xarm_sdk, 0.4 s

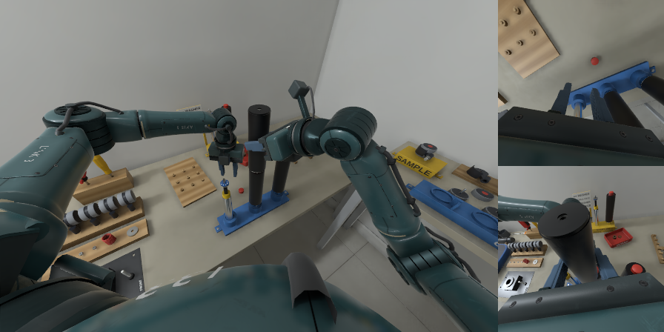R 447 89 360, 47 73 -51, 84 -54 0, 49. L 508 206 156, -1 0 -100, 14 -99 -1, 36. Base. Head 15 43. Camera 109 22 599, 70 19 -69, 26 -97 0
right.set_servo_cartesian([446.6, 88.5, 359.5, -179.6, -59.6, 56.7])
right.set_gripper_position(376)
left.set_servo_cartesian([507.7, 205.9, 156.3, -179.7, 0.5, 7.9])
left.set_gripper_position(279)
base.move(0.0, 0.0, 0.0)
head.move(15.1, 43.4)

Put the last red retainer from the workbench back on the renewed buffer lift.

right.set_servo_cartesian([404.3, 158.6, 359.6, -179.5, -59.9, 56.7])
right.set_gripper_position(300)
left.set_servo_cartesian([537.8, 184.5, 74.3, -179.5, 0.2, -8.2])
base.move(0.0, -0.2, 0.0)
head.move(14.9, 43.4)
